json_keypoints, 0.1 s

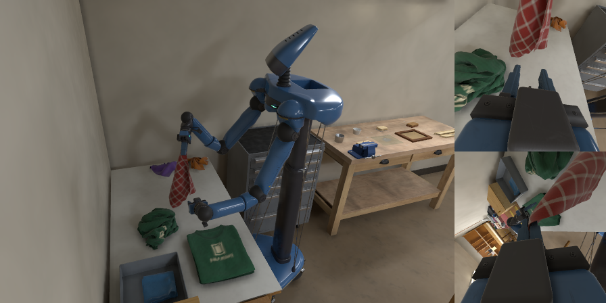R 581 -39 393, 20 69 -69, -29 -63 -72, 6. L 560 164 194, 11 -91 -40, -99 -12 0, 40. Base. Camera 733 1431 1206, -24 -85 -48, -97 25 3
{"right": {"points": [556.3, -122.0, 476.5, 584.8, -30.7, 402.8, 577.1, -47.2, 384.0]}, "left": {"points": [547.5, 273.7, 241.6, 530.3, 160.9, 193.7, 590.3, 168.1, 193.5]}, "base": [0.0, 0.0, 0.000]}

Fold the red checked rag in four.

{"right": {"points": [556.2, -122.1, 476.3, 584.5, -31.1, 402.3, 577.0, -47.1, 384.1]}, "left": {"points": [554.5, 265.5, 234.0, 532.1, 152.7, 188.5, 592.4, 156.9, 188.4]}, "base": [-0.1, 0.0, 0.000]}
